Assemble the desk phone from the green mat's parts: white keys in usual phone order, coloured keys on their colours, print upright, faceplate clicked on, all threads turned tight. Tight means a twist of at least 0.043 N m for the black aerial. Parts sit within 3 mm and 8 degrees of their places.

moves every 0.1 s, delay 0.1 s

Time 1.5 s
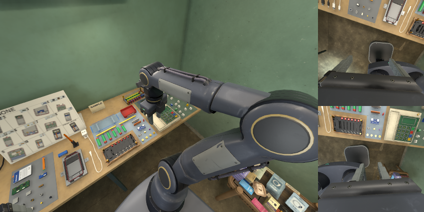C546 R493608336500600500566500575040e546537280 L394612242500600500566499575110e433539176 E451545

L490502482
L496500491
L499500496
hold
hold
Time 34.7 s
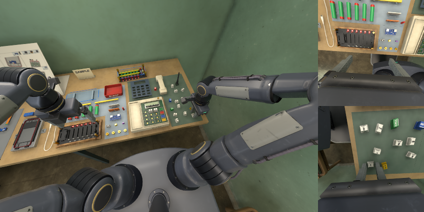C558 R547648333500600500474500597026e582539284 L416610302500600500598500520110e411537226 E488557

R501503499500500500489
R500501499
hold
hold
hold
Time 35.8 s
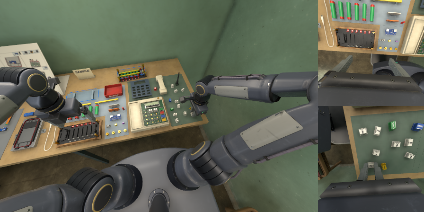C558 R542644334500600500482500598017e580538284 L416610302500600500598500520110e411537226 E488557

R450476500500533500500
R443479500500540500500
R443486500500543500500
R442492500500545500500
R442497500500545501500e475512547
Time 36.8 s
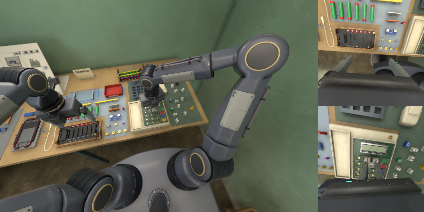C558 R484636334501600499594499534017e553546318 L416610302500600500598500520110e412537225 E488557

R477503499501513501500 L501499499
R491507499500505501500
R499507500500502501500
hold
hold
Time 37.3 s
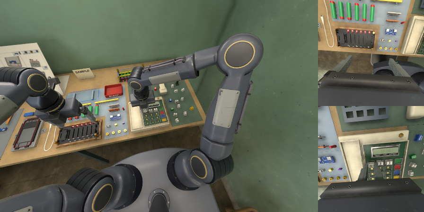C558 R478638334500600500598500521017e548547321 L416610302500600500598500520110e412537225 E488557

hold
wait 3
R501502499
R501505498
R501506498e500504505
R501505499
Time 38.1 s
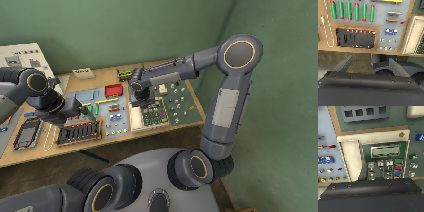C558 R478640334500600500598500521017e548548321 L416610302500600500598500520110e412537226 E488557

R501503500
R500502499500500500503
hold
hold
hold
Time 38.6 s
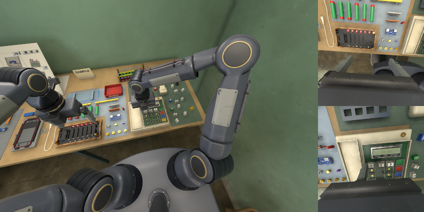C558 R478641334500600500598500521020e548548322 L416610302500600500598500520110e412537225 E488557

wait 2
R501493499500501500500
R504487499500504500500
R519489499500514500500
R536496499500526500500
R548499499500538500500
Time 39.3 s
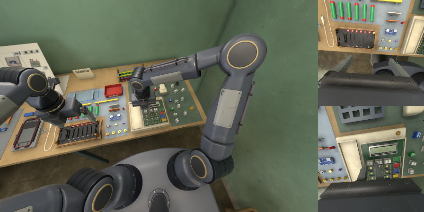C558 R483638334500600500600500508020e554544316 L416610302500600500598500520110e412537225 E488557

R551500499500546500506
R552500497500550500500
R551502494500551500500
R544506489500546499500
R540510484500542499500
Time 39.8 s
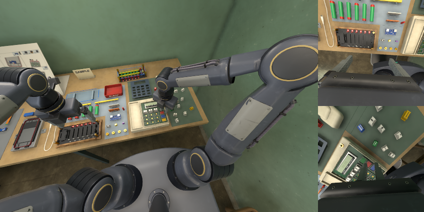C558 R509638333500600500572500430024e565536296 L416610302500600500598500520110e412537226 E488557

R532510482501533500500
R524510483501523500500
R515509489500513499500
R508509494499506499500
hold
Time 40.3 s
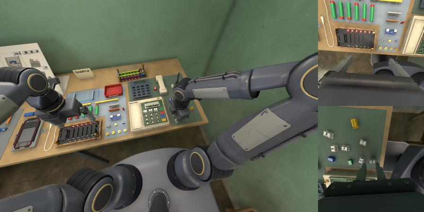C558 R522644325500600500534500406026e568534288 L416610302500600500598500520110e411537226 E488557

hold
hold
R500504500501499501500
R501508499
R501509499
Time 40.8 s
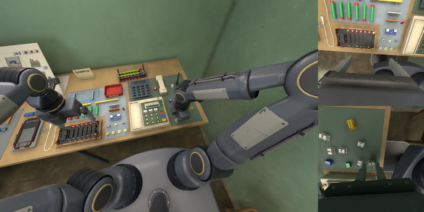C558 R523647325500600500534500406026e568535289 L416610302500600500598500520110e411537226 E488557

R500507500
R500505500
R501503499500500500489
Re503502502
hold
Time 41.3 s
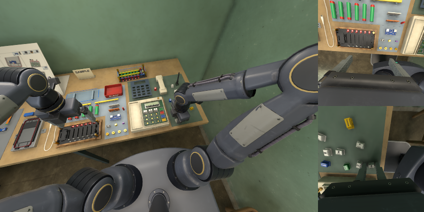C558 R523649325500600500534500406026e567535292 L416610302500600500598500520110e412537226 E488557

hold
hold
hold
R500498500
R498493500500498500500
R494487500501495500500
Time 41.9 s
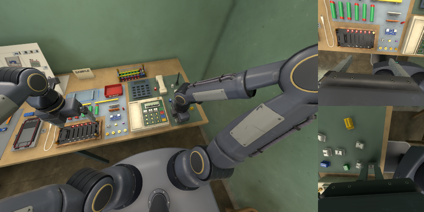C558 R523649325500600500534500406017e568535291 L416610302500600500598500520110e411537226 E488557

R485478500501485500500
R475471502500474500500
R465470502499462500500
R460475503499454500500
R455483504500449500500
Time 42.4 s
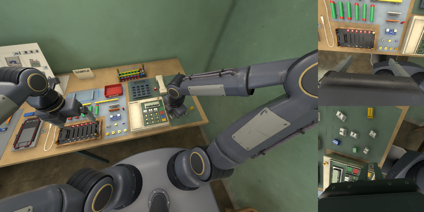C558 R511636326500600500571500429017e566535293 L416610302500600500598500520110e411537226 E488557

R452492504500449500500
R453501503500454501500e478515545
R455506503500459501500e475518544
R462508503500467501500
R469507502500477500500
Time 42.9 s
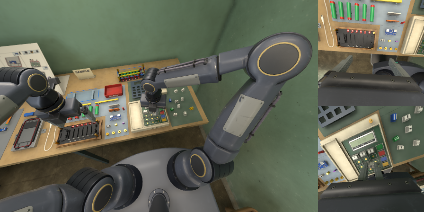C558 R487635328500600500600500505017e554543314 L416610302500600500598500520110e412537226 E488557

R482507501500487500500
R491508500501494500500
hold
R500502499500500501500
hold
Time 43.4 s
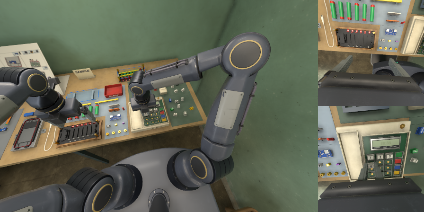C558 R479638329500600500597500522017e549545318 L416610302500600500598500520110e412537225 E488557

hold
hold
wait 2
R501502499500501500500
R501504500
R501505500
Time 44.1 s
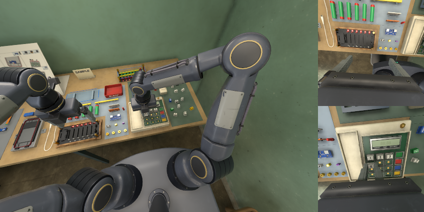C558 R479639329499600499598501521017e549546319 L416610302500600500598500520110e412537226 E488557

R501504499
R501503498
R501502499500500500503
hold
hold
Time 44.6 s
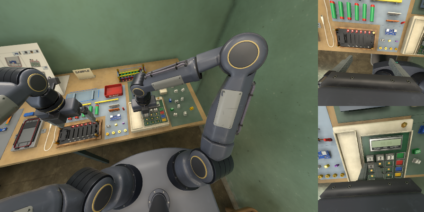C558 R480641329499600499598501521017e549546319 L416610302500600500598500520110e412537226 E488557

hold
hold
hold
hold
R500490499
R503483502501499500500
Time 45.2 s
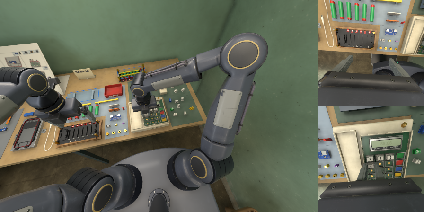C558 R480640329499600499598501521020e549546319 L416610302500600500598500520110e412537225 E488557

R518483515501495500500
R534490530500491500506
R545495540500488500500e534504496
R549498543500486500500e533507497
R551500544500485500500e530507497
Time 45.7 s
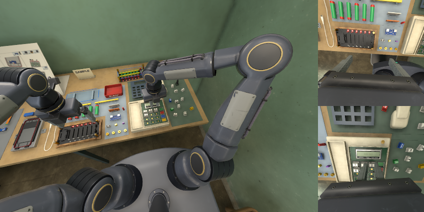C558 R496635344499600500593501537023e563546315 L416610302500600500598500520110e412537226 E488557

R551500545501484500500e526508497
R550501545501484499500e523510500
R550504545501484499500
R549509544501485500500
R547514542501486500500
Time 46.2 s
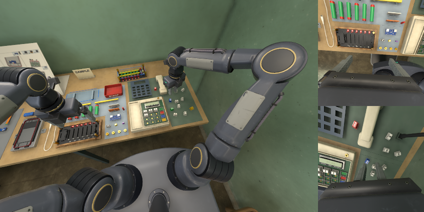C558 R522637368499600500579501561026e575551316 L416610302500600500598500520110e411537225 E488557

R540515535500489499500
R532515528500492499500
R520512517
R511510509501498500500
R503505503
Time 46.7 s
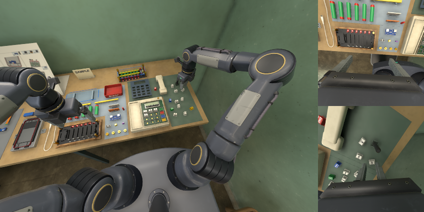C558 R537644381499600500571501571026e579558320 L416610302500600500598500520110e411537225 E488557

hold
hold
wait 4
R499499499
hold
hold
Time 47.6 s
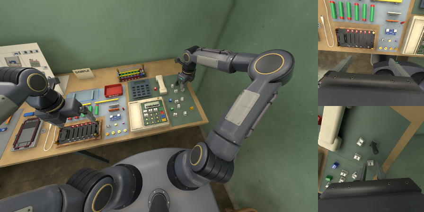C558 R537644381500600500571500571026e579559321 L416610302500600500598500520110e411537225 E488557

hold
R500504498
R500508498e503505503
R500509498
R500508499
R501505499
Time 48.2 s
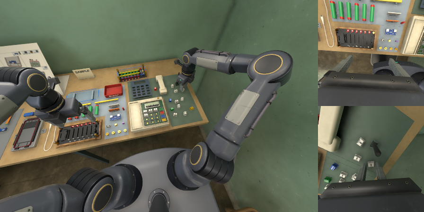C558 R537648381500600500571500571026e580560322 L416610302500600500598500520110e411537225 E488557

R500503499500500500489
hold
hold
hold
R500498499
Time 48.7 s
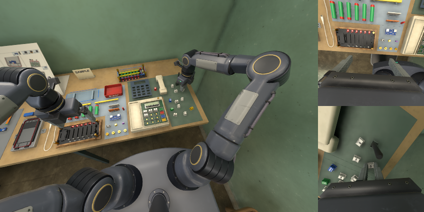C558 R537649381500600500571500571017e580561322 L416610302500600500598500520110e411537225 E488557

R498493497
R493487492500501500500
R482480481500505500500
R472476470500509500500
R464476463500512500500
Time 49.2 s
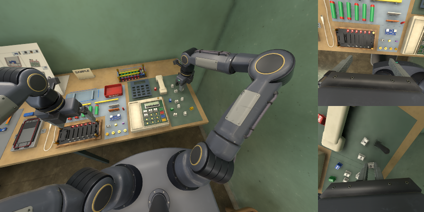C558 R532643376499600500574500567017e577555318 L416610302500600500598500520110e411537225 E488557

R459478458500514500500e486480486
R458486457500515500500e485484490
R456492454500516500500e482487493
R457497455500516500500e480490497
R456499455499516500500
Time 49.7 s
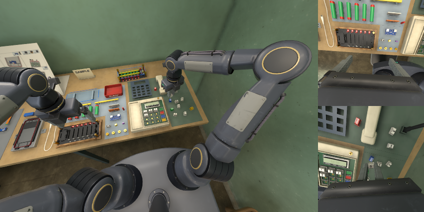C558 R510635354500600501589499546017e568546313 L416610302500600500598500520110e411537226 E488557

R456499455499515501500
R459500457500514500500
R466500463500511500500
R472501471500507501500
R485505484500504501500
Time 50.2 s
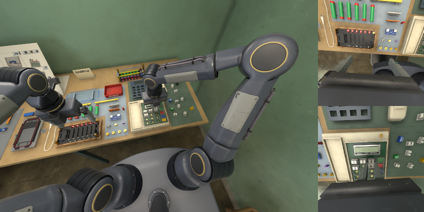C558 R489636333501600501597499524017e556543314 L416610302500600500598500520110e412537226 E488557

R495508493
R500506498
hold
hold
hold
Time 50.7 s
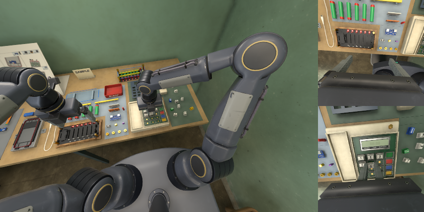C558 R487638330500600501598500522017e554544315 L416610302500600500598500520110e412537226 E488557

hold
hold
R501500500
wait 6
R501502499
R501505499
R501506499
R500504499
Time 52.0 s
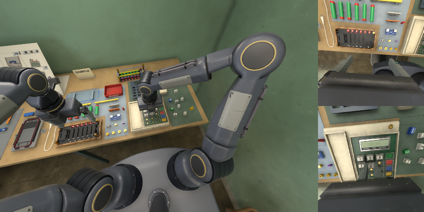C558 R487640330500600501598500522017e554544316 L416610302500600500598500520110e412537226 E488557

R501502499
R501502499500501500503
hold
hold
hold
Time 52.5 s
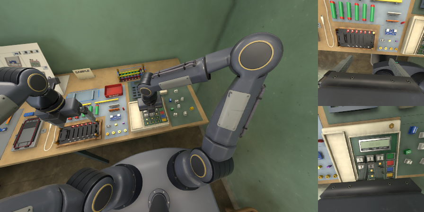C558 R487641330500600501598500521020e554544316 L416610302500600500598500520110e412537226 E488557

hold
hold
R501491499e505500499
R503483502
R514484517
R527490533500500500506
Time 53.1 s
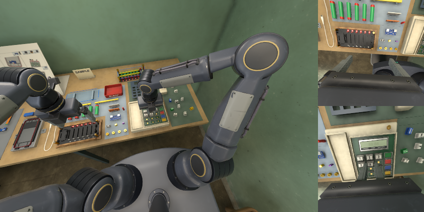C558 R489636333500600501598500521020e557544314 L416610302500600500598500520110e412537226 E488557

R537495545
R541498550
R542500552500500500500
R541502550
R540507548e515516513
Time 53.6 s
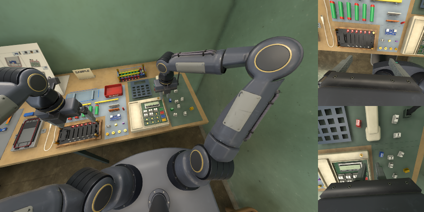C558 R509635359500600500598500521026e567547315 L416610302500600500598500520110e412537226 E488557

R538513546
R533517541
R525516531
R517514520
R508511509
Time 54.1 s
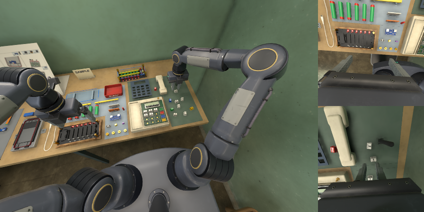C558 R525643377500600500598500521026e572555322 L416610302500600500598500520110e411537225 E488557

R502506502500500500500
hold
hold
R500499499
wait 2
R500503500501499500500
R500507500
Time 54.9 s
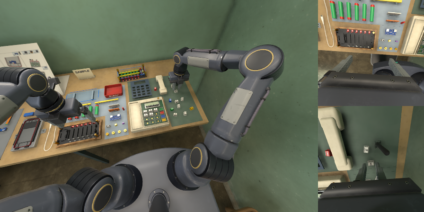C558 R525645378500600500598500521026e572556323 L416610302500600500598500520110e411537225 E488557

R500509499
R500507499
R500504499
R500502499500499500489
R500501499
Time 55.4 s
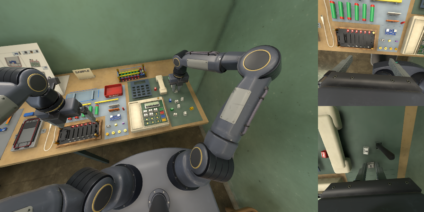C558 R525649378500600500598500522026e572558324 L416610302500600500598500520110e411537225 E488557

hold
hold
hold
hold
R500498499
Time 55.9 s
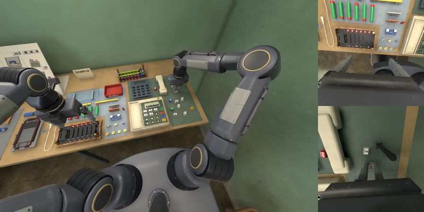C558 R525649378500600500597500523017e572558324 L416610302500600500598500520110e411537225 E488557

R498493497
R495487492
R488479481
R480474469
R473474459
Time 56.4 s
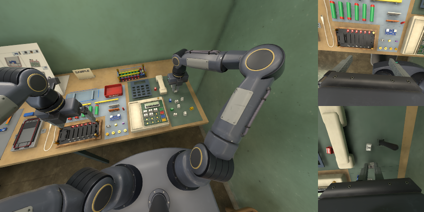C558 R521643373500600500597500523017e570552319 L416610302500600500598500520110e411537225 E488557

R470479454500501500500e494482481
R468487451e493486485
R466494450
R466499450
R468500452
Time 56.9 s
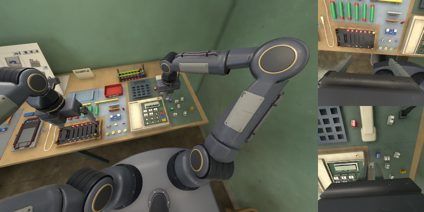C558 R505635349500600501598500522017e565544311 L416610302500600500598500520110e411537226 E488557

R474501459
R480502467
R487505479
R493507489
R498505496
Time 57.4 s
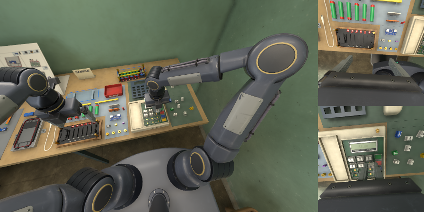C558 R494637333500600501598500522017e560543312 L416610302500600500598500520110e412537226 E488557

hold
hold
hold
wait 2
R501503500500501500500
R501505500
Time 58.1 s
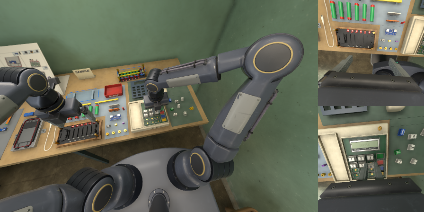C558 R494638332500600500598500521017e560543312 L416610302500600500598500520110e412537226 E488557

R500506499
R500505499
R501504499
R501502500500500500503
hold
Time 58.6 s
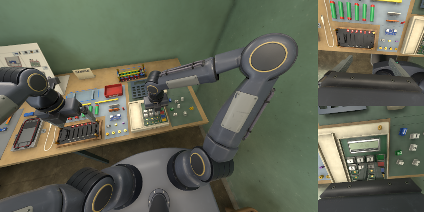C558 R494641332500600500598500521017e559543313 L416610302500600500598500520110e412537226 E488557

hold
hold
hold
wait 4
R501500498
hold
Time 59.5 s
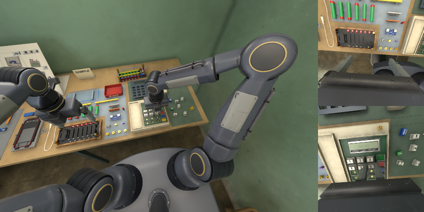C558 R494641332500600500598500521020e559543313 L416610302500600500598500520110e412537226 E488557

hold
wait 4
R501493499
R504487499501502500500
R520489501501506500500
R537496502500511500500e524492475
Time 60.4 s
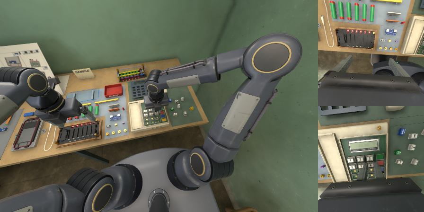C558 R495638332500600501598500519020e562541309 L416610302500600500598500520110e412537225 E488557

R548502503500515501500
R550506503500517501505
R542510503500514500500
R530513502500510499500
R518513501500505499500
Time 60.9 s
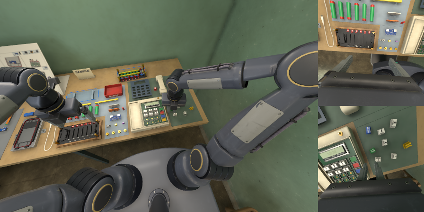C558 R517641334499600501600501494025e571538296 L416610302500600500598500520110e411537226 E488557

R509510500500502500500
R503506499
hold
hold
hold
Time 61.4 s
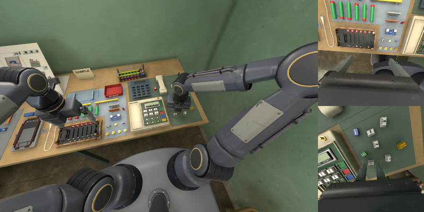C558 R521645334500600501600500491025e571539297 L416610302500600500598500520110e411537226 E488557

R500504500
R500508500
R501509499
R501507499
R500505499
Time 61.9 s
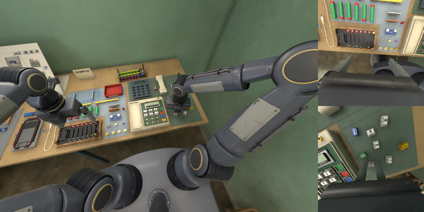C558 R521648334500600501600500491025e571540300 L416610302500600500598500520110e411537226 E488557

R500503499500500500489
hold
hold
hold
R500498499
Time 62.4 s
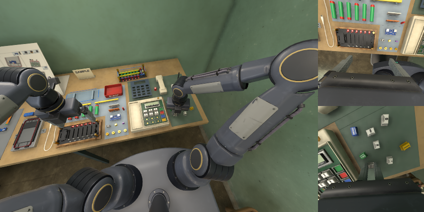C558 R521649334500600501600500491017e571540301 L416610302500600500598500520110e411537226 E488557

R498493499
R493485498500499500500
R482474494500496500500
R471467491500492500500
R459469488500489500500
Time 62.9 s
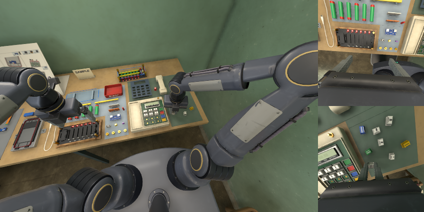C558 R514639333500600501600500497017e569538297 L416610302500600500598500520110e411537226 E488557

R449476485500487500500e484504522
R445490484499487500500e476509534
R446500484500488500500e468512538
R453507486500491500500
R463508489500494500500
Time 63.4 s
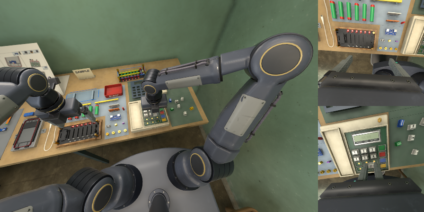C558 R487635325500600500598500518017e556542312 L416610302500600500598500520110e412537226 E488557

R478510493500497500500
R489509496500498501500
R497505498
hold
hold
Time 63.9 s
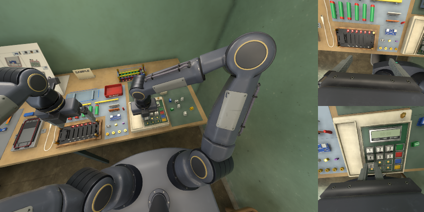C558 R481638323500600500598500521017e550544317 L416610302500600500598500520110e412537226 E488557

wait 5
R502502499
R502505499
R501506499
R500504499
R501503499
